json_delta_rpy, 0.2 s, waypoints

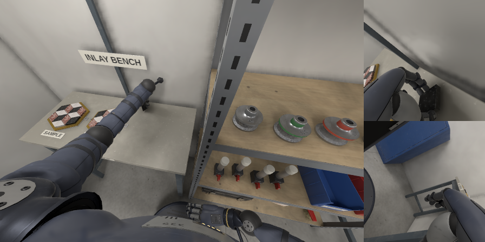R 189 -60 708, 34 34 -88, -38 90 20, 96, tips 15 -12 123, 21 106 124, 4 106 125, -13 107 122, -28 104 102. L 663 367 855, 1 1 -100, -45 -89 -2, 37, tips 15 -20 124, 23 -73 126, 6 -72 126, -10 -40 61, -21 -40 55. Base. Camera 125 15 1440, 61 12 -79, 20 -98 0

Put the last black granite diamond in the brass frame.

{"right": {"position": {"x": -0.3, "y": -0.1, "z": 0.1}, "ring": {"ring_x": 0.0, "ring_y": -0.1, "ring_z": 0.0}}, "left": {"position": {"x": -10.5, "y": 12.1, "z": 24.9}, "rotation": {"roll": 0.0, "pitch": 0.0, "yaw": -4.5}, "grip": 0.24, "thumb": {"thumb_x": 0.9, "thumb_y": -15.6, "thumb_z": -3.0}, "index": {"index_x": -0.6, "index_y": 7.4, "index_z": -1.2}, "middle": {"middle_x": -0.3, "middle_y": 8.3, "middle_z": -2.2}, "ring": {"ring_x": 0.0, "ring_y": -1.0, "ring_z": -2.4}, "little": {"little_x": 0.1, "little_y": 0.0, "little_z": -1.6}}, "base": {"forward": 0.0, "left": 0.1, "turn_left": 0.0}}
